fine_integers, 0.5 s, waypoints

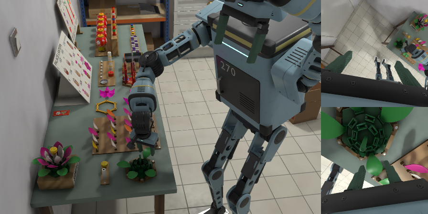R 476 -98 49, -16 -11 -98, 58 -81 0, 48. L 446 318 712, 21 0 -98, 0 -100 0, 110. Base. Camera 997 868 1084, -42 -69 -59, -85 52 0
47598,-9825,4865,29236,9360,-2848,4826,44561,31806,71234,31234,-26,3333,11000,0,0,0

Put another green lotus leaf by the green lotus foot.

47730,-9632,6001,29203,9354,-2864,4831,44555,31814,71239,31234,-26,3334,11000,-3,-1,0
